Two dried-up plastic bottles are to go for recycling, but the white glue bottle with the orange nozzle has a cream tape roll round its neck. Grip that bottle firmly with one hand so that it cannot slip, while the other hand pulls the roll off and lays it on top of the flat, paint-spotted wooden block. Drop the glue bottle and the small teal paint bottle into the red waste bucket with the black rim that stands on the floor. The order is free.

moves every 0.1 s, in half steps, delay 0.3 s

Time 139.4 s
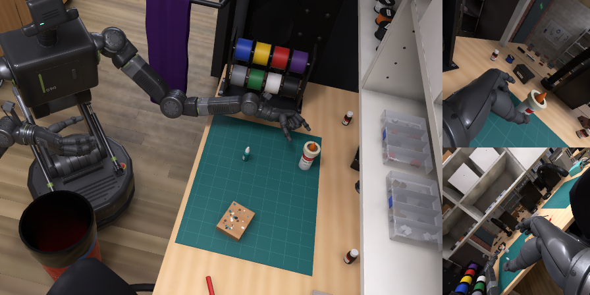C552 R422736442585504552552491415088t515495624i521598625m504598625r488599622l472599605e320800438 L604792501557534425420500440060t515504624i515402625m506457574r490460566l479461560e481795533

R497502500 L497510500e503518494
Le503512494
L497500500
hold
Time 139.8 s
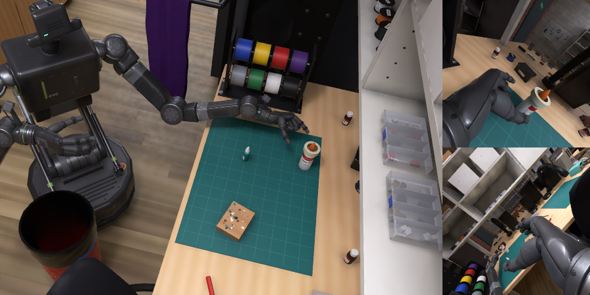C552 R421736442585504552552491415088t515495624i521598625m504598625r488599622l472599605e324803433 L603796501557533425420500440060t515504624i515402625m506457574r490460566l479461560e481803531

hold
hold
R497500500
hold
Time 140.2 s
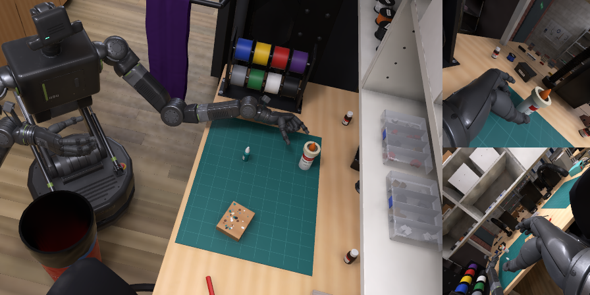C552 R422736442585504552552491415088t515495624i521598625m504598625r488599622l472599605e325803432 L603796501557533425420500440060t515504624i515402625m506457574r490460566l479461560e481805530

E501499
E509484
E525456
E545422
E561393
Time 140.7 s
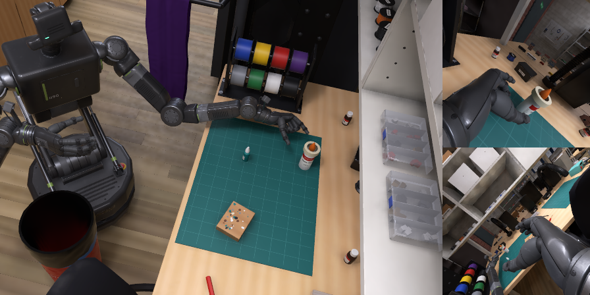C552 R422737442585504552552491415088t515495624i521598625m504598625r488599622l472599605e325803432 L603796501557533425420500440060t515504624i515402625m506457574r490460566l479461560e481805530

E569379
L498496501 E567382
E555404
E535438
